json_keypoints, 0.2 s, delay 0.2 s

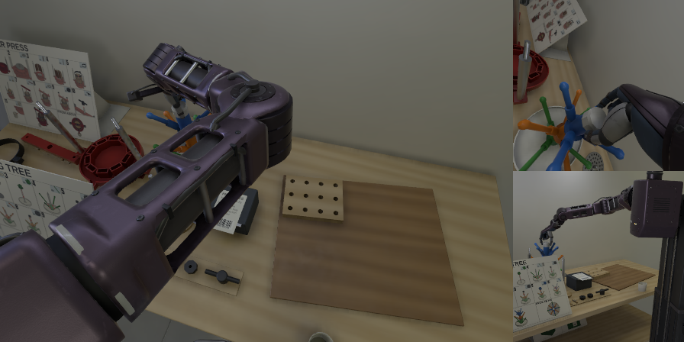R 484 -512 267, -2 -1 -100, 91 -41 -1, 25, tips 12 15 104, 14 67 105, 6 37 55, -8 34 50, -18 33 45. Base. Camera -45 -307 747, 44 -36 -83, -69 -72 -5
{"arm": {"points": [485.9, -510.4, 386.9, 463.7, -502.5, 267.1, 504.3, -521.0, 266.7], "thumb": [11.8, 14.7, 104.5], "index": [13.5, 66.8, 105.2], "middle": [5.6, 36.9, 54.8], "ring": [-8.0, 33.8, 49.6], "little": [-18.2, 33.1, 44.9]}, "base": [0.0, 0.0, 0.000]}

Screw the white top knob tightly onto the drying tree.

{"arm": {"points": [486.2, -512.5, 387.3, 466.8, -519.2, 267.5, 503.0, -509.0, 267.0], "thumb": [12.3, 19.7, 104.5], "index": [12.5, 60.9, 105.2], "middle": [5.6, 36.9, 62.8], "ring": [-8.0, 33.8, 55.6], "little": [-18.2, 33.1, 49.9]}, "base": [-0.1, -0.1, 0.000]}
